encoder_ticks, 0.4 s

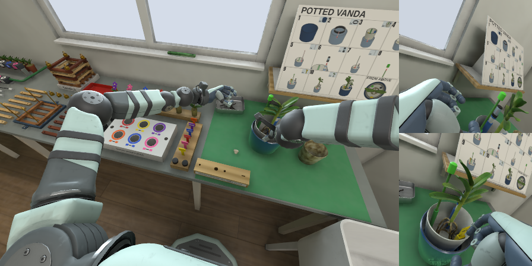R joints 137 11 35 116 48 16 50, 547 -142 978, 26 26 -93, 77 -64 3, 24, tips 13 14 91, 13 65 91, 5 37 62, -8 34 55. L joints 100 31 54 77 -20 -15 3, 638 8 1040, -12 -96 -25, -99 12 0, 21, tips 14 -16 90, 14 -62 92, 5 -37 63, -8 -34 56. Torso joints 718. Base. Head 15 51. Camera 129 20 1445, 60 16 -78, 25 -97 0
3612,2178,2445,3366,2592,2226,2613,24,13,14,91,13,65,91,5,37,62,-8,34,55,3184,2402,2667,2922,1824,1881,2087,21,14,-16,90,14,-62,92,5,-37,63,-8,-34,56,718,0,0,2048,2214,2631

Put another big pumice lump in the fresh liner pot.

3530,2049,2460,3294,2582,2192,2513,25,13,14,91,13,65,91,5,37,62,-8,34,55,3184,2402,2667,2921,1824,1881,2087,21,14,-15,90,14,-62,91,5,-37,63,-8,-34,55,718,0,0,2048,2214,2631
